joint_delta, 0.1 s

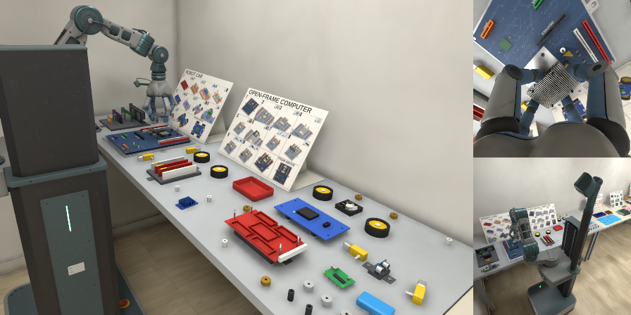R joints 15 76 31 92 0 58 -6, 212 -471 119, 0 0 -100, 8 -100 0, 52, tips 0 -34 157, 48 0 157, 0 37 157, -49 0 157. Torso joints 585. Base. Camera -1183 116 558, 75 -54 -39, -57 -82 5

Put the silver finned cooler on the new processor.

R500501499500499501500485t500520492i469497490m500470486r532496490 B531499447
